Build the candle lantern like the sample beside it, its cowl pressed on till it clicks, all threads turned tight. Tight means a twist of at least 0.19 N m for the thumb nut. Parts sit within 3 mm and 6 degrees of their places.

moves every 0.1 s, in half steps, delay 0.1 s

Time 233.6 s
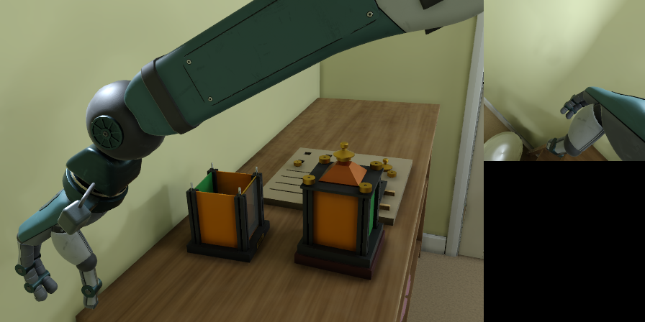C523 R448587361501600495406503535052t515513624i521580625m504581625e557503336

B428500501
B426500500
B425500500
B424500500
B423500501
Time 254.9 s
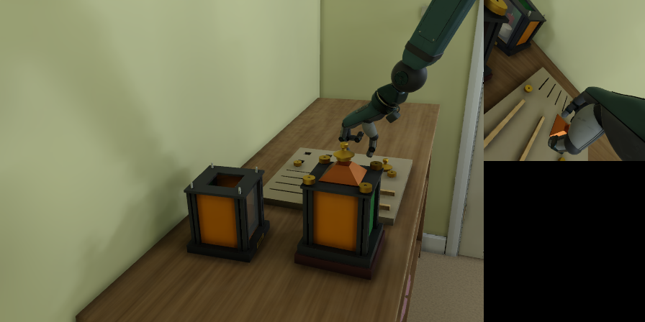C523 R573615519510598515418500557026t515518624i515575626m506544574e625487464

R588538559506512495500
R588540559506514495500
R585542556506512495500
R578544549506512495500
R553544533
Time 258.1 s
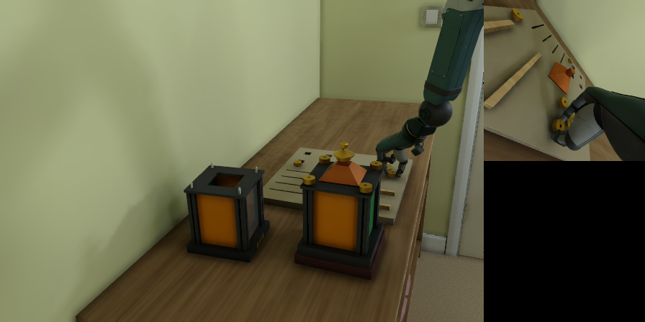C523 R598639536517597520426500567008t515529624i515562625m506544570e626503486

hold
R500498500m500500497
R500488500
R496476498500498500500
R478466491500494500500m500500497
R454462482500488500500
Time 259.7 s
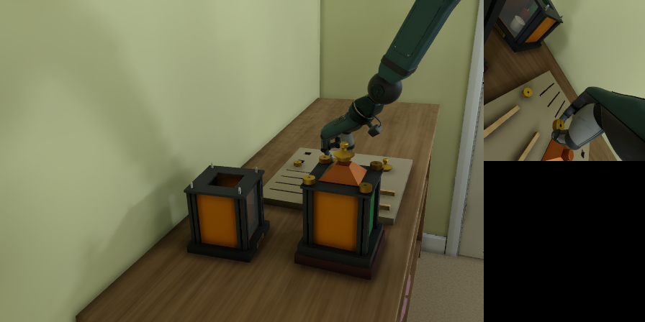C523 R551618519510596525407500536009t515530624i515562625m507545562e613495465

R400470461501482502500
R400468461500484500500
R400468461500484500500
R400470461500484500500
R400470461501486502500
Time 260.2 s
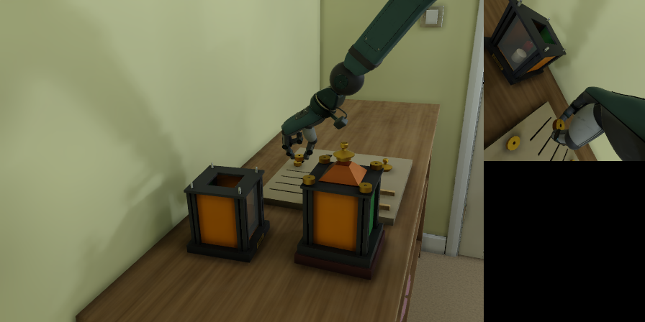C523 R525610510506596526402500521009t515530624i515562625m507545562e605498459

R401470460500486503500
R401470460500486503500
R402470461500488500500
R401468462500488500500
R400468461501488502500
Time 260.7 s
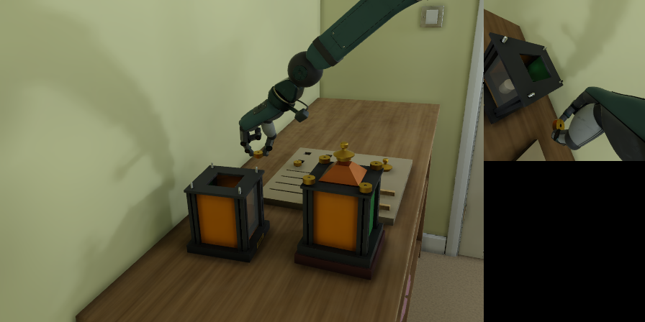C523 R499602500503597526400500509009t515530624i515562625m507545562e595506455

R402470461501488502500
R411476465501490502500
R435494474
R462512484498496501500
R484514492
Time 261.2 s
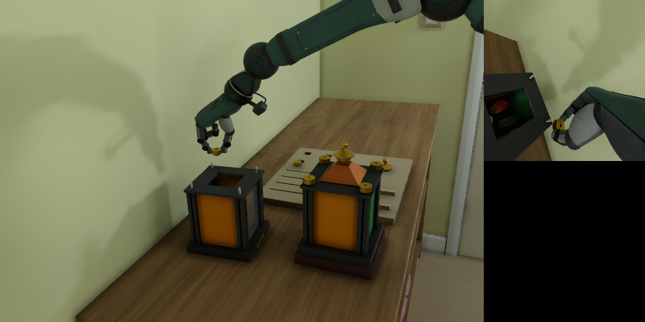C523 R478598492500597526400500501009t515530624i515562625m507545562e586519453

hold
R500500500501500502500
hold
hold
hold
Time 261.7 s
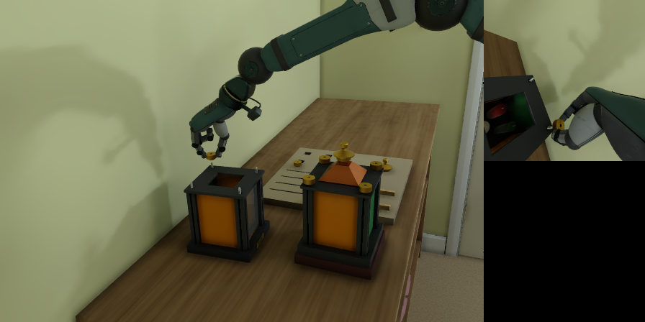C523 R477599491499596526400499500009t515530624i515562625m507545562e585520453

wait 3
R500502500498502501500
R500506500498504501500
R501510502498504501500
R501512502498502501500
R500512500
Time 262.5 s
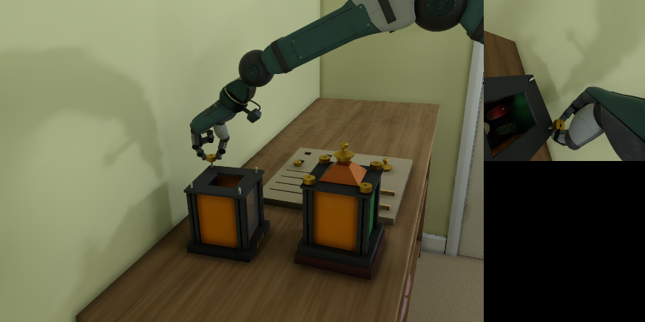C523 R477601491499597525400498502009t515530624i515562625m507545562e585520453

R500512500
R500510500
R500510500
R500508500
hold
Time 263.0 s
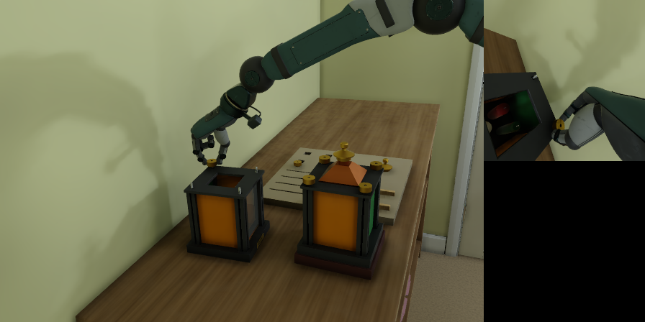C523 R477604491499597525400498502009t515530624i515562625m507545562e584522454

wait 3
Rt502514496i502486496
Rt501506499i501494499
Rt500499500i500501500
R500502500t500497500i500503500
Rt500495500i500504500
Rt500495500i500506500m500499504
Rt500497500
Rt500499500m500500507
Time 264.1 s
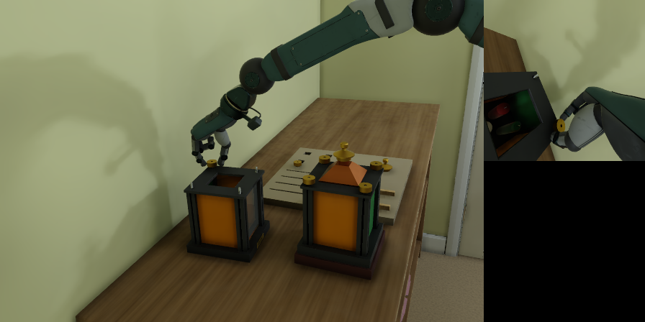C523 R477604491499597525400498502017t515524624i515568626m507544564e584522454

Ri500501500m500500506
Rm500500506
Rm500500502
Rm500500502
Rm500500502
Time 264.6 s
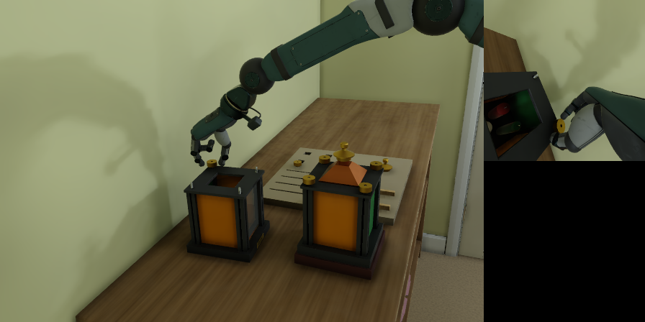C523 R477604491499597525400498502018t515524624i515570626m507544573e584522454

hold
R500498500497504500500
R500498500493508500500m500500501
R500500503490514500500
R500500503486518501500
R501500504483522501500
R501498504481524502500
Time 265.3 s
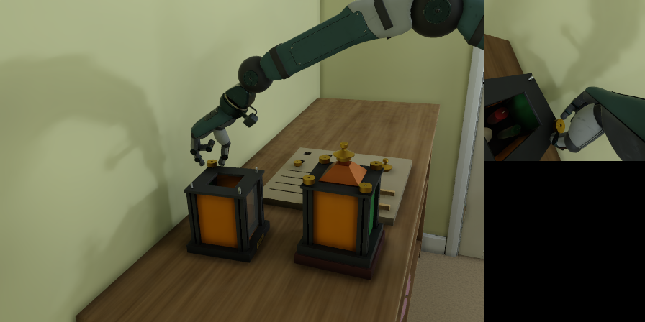C523 R477604491501599516401499514018t515524624i515570626m507544574e584523454

R500498503481524502500
R500498503482524503500
R501498502487520503500
R501500502490514503500
hold
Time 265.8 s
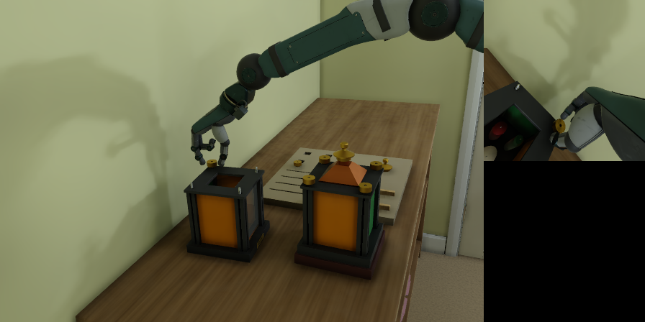C523 R477604491501600501406500533018t515524624i515570626m507544574e584524455

R501500502498502501500
hold
hold
Rt500503500i500495500
Rt500505500i500494500
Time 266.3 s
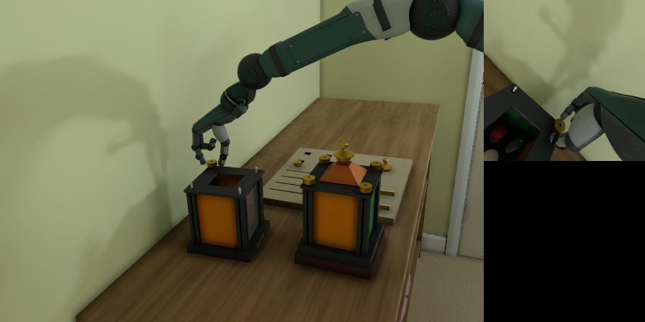C523 R477604492500600500406500535017t515524624i515569626m507544574e584524455

Ri500493500
Rt500504500i500493499
Rt500499500i500497499
R500500500t501505499i501493498m500500499
Rt501511497i502488496m500500497
Rt502516496i503483495
Rm500500497
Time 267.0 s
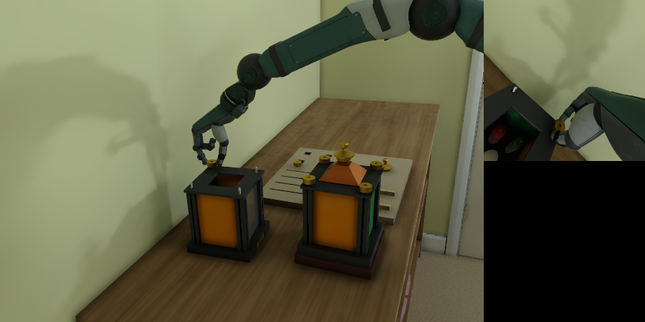C523 R477604492500600500406500535010t515528624i515563625m507544572e584524455

Rt502515496m500500497
Rm500500497
Rm500500497
Rm500500497
hold
Rm500500497
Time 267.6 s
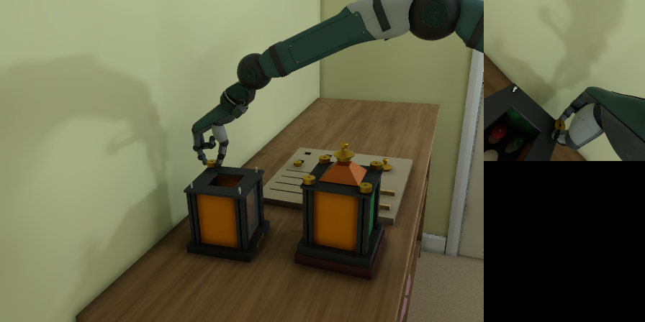C523 R477604492500600500406500535009t515529624i516563626m507544566e584524455

hold
Rm500500497
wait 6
Rt501511497i501489497m500500501
Rt500498500i500502500m500500502
Rt499495500i501505500m500500503
Rt495497500i506503500m500500503
Rt489501500i511499500m500500503
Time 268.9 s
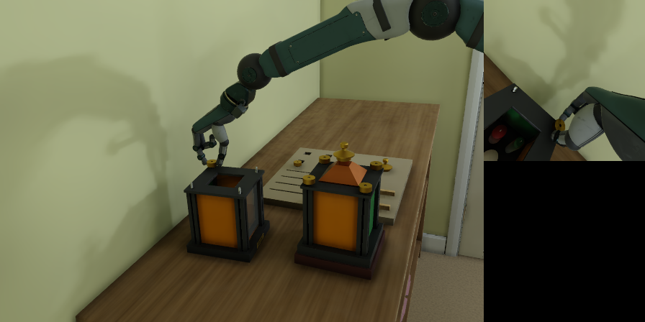C523 R477604492500600500406500535014t514526624i516566626m507544565e584524455

Rt486506500i514494500
Rt489508500i510492500m500500502
Rt497509500i503491499
Rt507513499i495487497
Rt512515498i491484495m500500501
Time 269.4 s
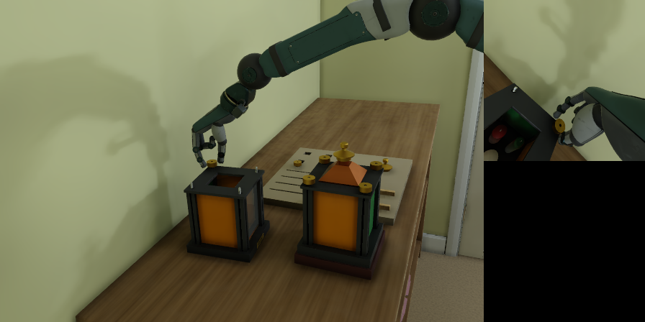C523 R477604492500600500406500535002t501534624i530558625m507544568e584524455

Rt514509499i493488496
hold
Rt514510498i494489495
Rt513511496i493488494
Rt513513496m500500501
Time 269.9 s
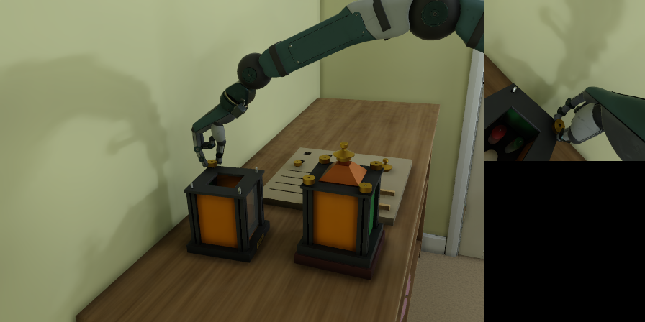C523 R477604492500600500406500535003t506533625i526558626m507544569e584524455

Rt513514495i494486494
Rt512515495
Rt511517494i496485494
hold
Rt503499500i496502500
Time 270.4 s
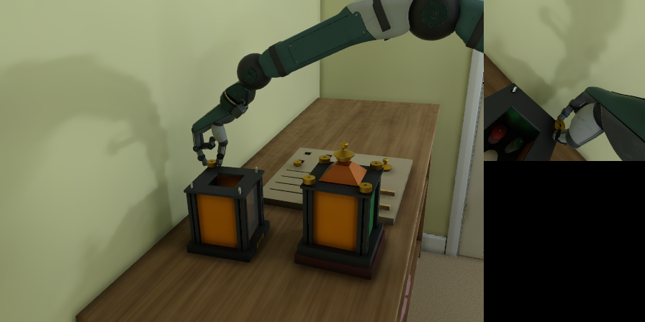C523 R477604492500600500406500535008t514530625i517562626m507544570e584524455

Rt501496500i498504500
Rt501495500i499505500
Rt497496499i503503499
Rt491500500i509500500
Rt485504500i514496500
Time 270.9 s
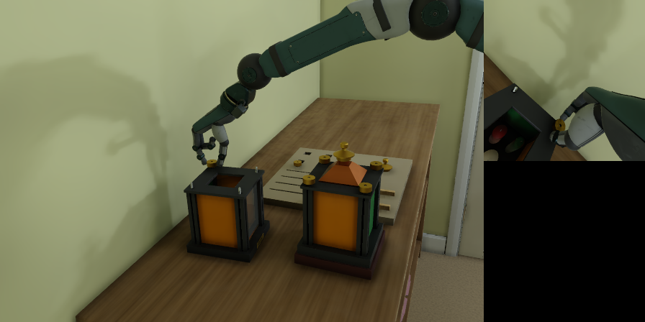C523 R477604492500600500406500535015t515525624i517567625m507544570e584524455

Rt485508500i513493500
Rt492509499i507492499
Rt503512499i498489498
Rt512515498i493485496
Rt513515498i492485495
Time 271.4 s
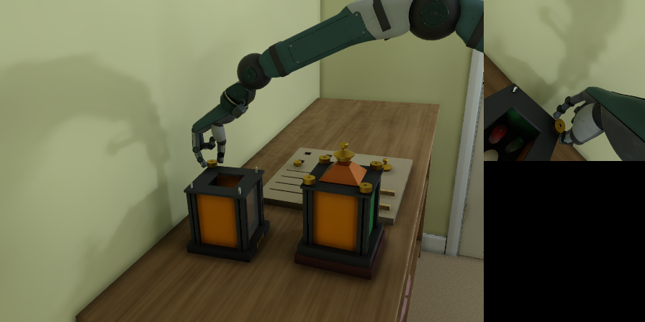C523 R477604492500600500406500535000t501535624i529557625m507544570e584524455

Rt514509499i494489496
Rt513509498
Rt514510497i494488495
Rt514511496i493488494
Rt514513496i493487494
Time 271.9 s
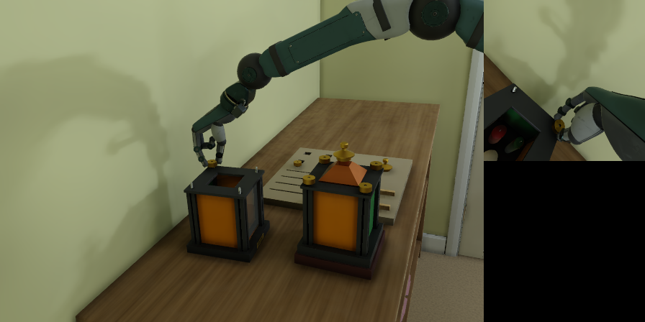C523 R477604492500600500406500535003t505533624i526558626m507544570e584524455

Rt514514495i494486494
Ri496485494
Rt512517494i497484494
hold
Rt504498500i497503500
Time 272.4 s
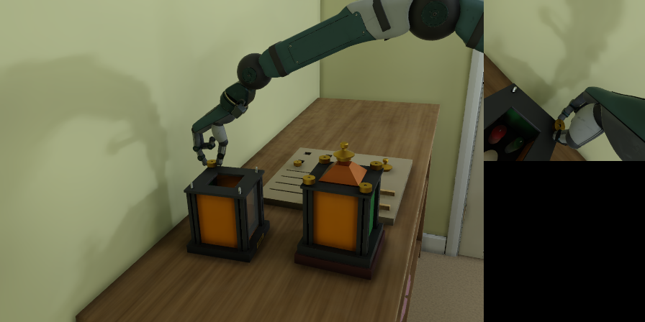C523 R477604492500600500406500535009t514529625i517562626m507544570e584524455

Rt502495500i499505500
Rt499496500i501505500
R500500500t493498500i506502500
Rt487502500i512498500
Rt484507500i514493500
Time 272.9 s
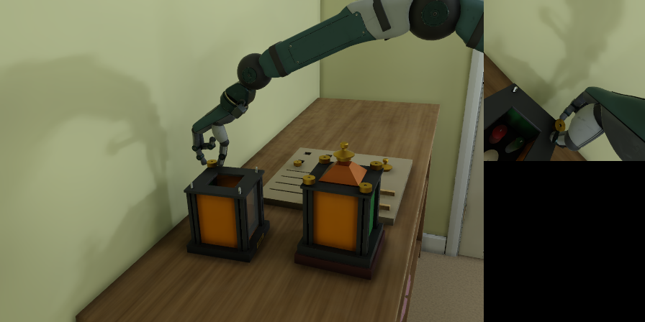C523 R477604492500600500406500535015t512525625i519567626m507544570e584524455

Rt489508499i510492499
Rt499511499i502490498
Rt508514498i494486496
Rt513516498i492484495
Rt514510499i493488496
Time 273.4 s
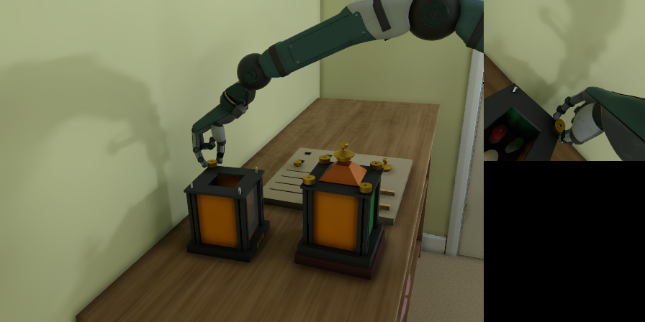C523 R477604492500600500406500535001t502535624i529557625m507544570e584524455

hold
Rt514510497i493488495
Rt514511496i493488494
Rt514513495i493487494
Rt514514495i493486494
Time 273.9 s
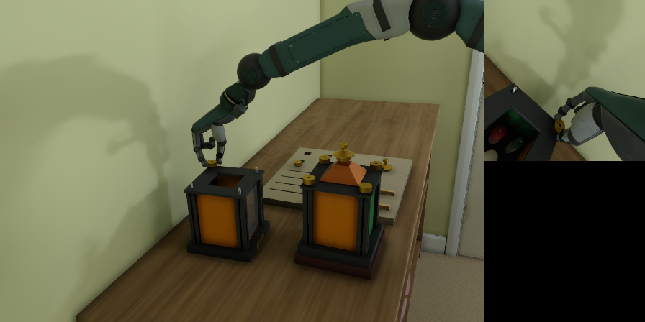C523 R477604492500600500406500535005t506532624i525559626m507544570e584524455

hold
Rt512517494i496484494
Rt511518494i499484494
Rt505500500i498502500
Rt503497500i500504500
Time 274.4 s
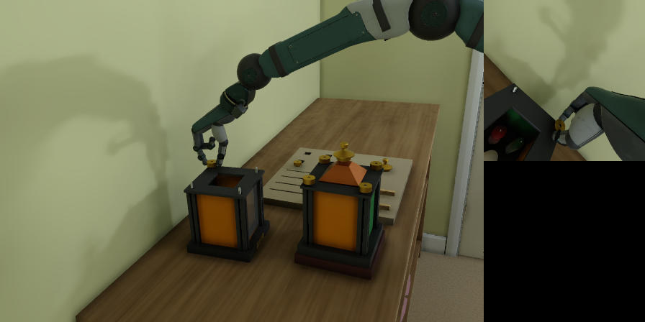C523 R477604492500600500406500535010t515529624i515563626m507544570e584524455

Rt500496500i500505500
Rt496497500i504503500
Rt489500500i510499500
Rt484505500i514495500
Rt486508499i513492499
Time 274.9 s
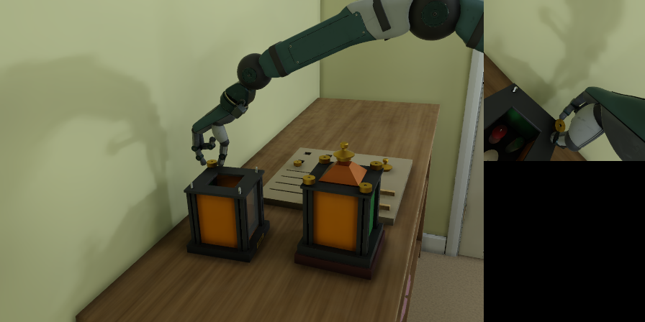C523 R477604492500600500406500535015t510525625i522566626m507544570e584524455

Rt494510499i505491499
Rt505513499i497488497
Rt512515498i492484495
Rt515510499i493488496
Ri493489496
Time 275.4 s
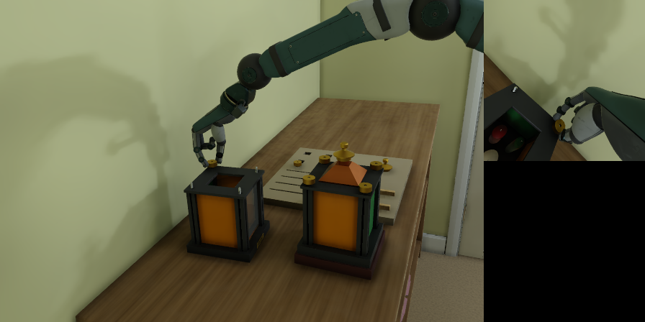C523 R477604492500600500406500535000t502536624i529555625m507544570e584524455

hold
Rt513511497i493488495
Rt513512496i494488494
Rt514514495i494487494
Rt513515494i495486494
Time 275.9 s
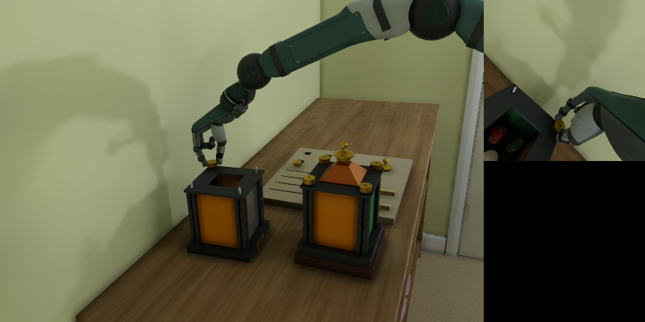C523 R477604492500600500406500535005t507532625i524560626m507544570e584524455

Rt512516494i495485494
hold
Rt504499500i497501500
Rt502497499i499504500
Rt501495500i499505500
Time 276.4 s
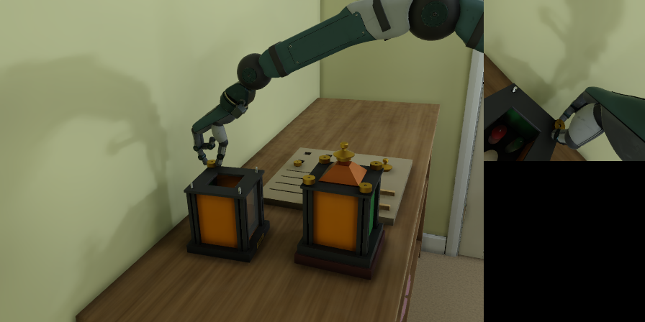C523 R477604492500600500406500535010t516528625i515563626m507544570e584524455

Rt498496500i502504500
Rt492499500i508501500
Rt486504500i513497500
Rt485508500i514493500
Rt491509500i509492500
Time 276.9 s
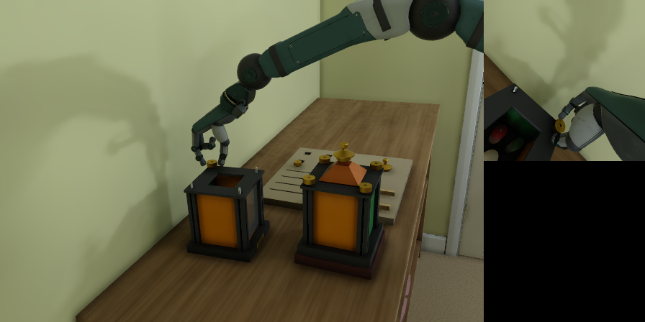C523 R477604492500600500406500535013t506527624i525565626m507544570e584524455

Rt501511499i500489498
Rt510514498i493485496
Rt512515497i491484494
Rt513509499i493488496
Rt513509498i494489495
